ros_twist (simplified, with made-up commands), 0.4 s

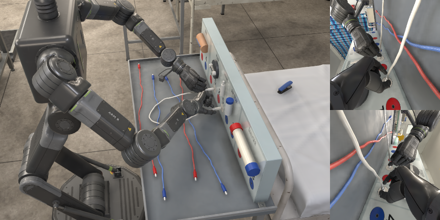R 563 -3 53, 83 3 -56, 0 100 6, 10, tips 15 29 124, 15 65 126, 7 43 71, -10 41 65, -21 39 59. L 561 127 52, 83 -3 -56, 1 100 -5, 9, tips 15 -30 124, 15 -64 126, 6 -43 71, -10 -41 64, -21 -39 58. Base. Camera 221 -1033 1064, 9 72 -69, 99 -14 -1

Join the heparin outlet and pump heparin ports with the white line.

right_twist: {linear: {x: -0.003, y: 0.000, z: 0.002}, angular: {x: 0.00, y: 0.00, z: 0.00}}
right_gripper: {position: 0.000}
right_thumb: {thumb_x: 0.000, thumb_y: 0.018, thumb_z: 0.000}
right_index: {index_x: 0.001, index_y: -0.023, index_z: 0.001}
right_middle: {middle_x: -0.002, middle_y: 0.000, middle_z: 0.008}
right_ring: {ring_x: 0.000, ring_y: -0.002, ring_z: 0.005}
right_little: {little_x: 0.000, little_y: 0.000, little_z: 0.000}
left_twist: {linear: {x: -0.002, y: 0.001, z: -0.001}, angular: {x: 0.00, y: 0.00, z: 0.00}}
left_gripper: {position: 0.000}
left_thumb: {thumb_x: 0.000, thumb_y: -0.021, thumb_z: 0.002}
left_index: {index_x: 0.002, index_y: 0.024, index_z: 0.001}
left_middle: {middle_x: 0.000, middle_y: 0.000, middle_z: 0.007}
left_ring: {ring_x: 0.000, ring_y: 0.003, ring_z: 0.003}
left_little: {little_x: 0.000, little_y: 0.000, little_z: 0.000}
cmd_vel: {linear: {x: 0.000, y: 0.000}, angular: {z: 0.000}}
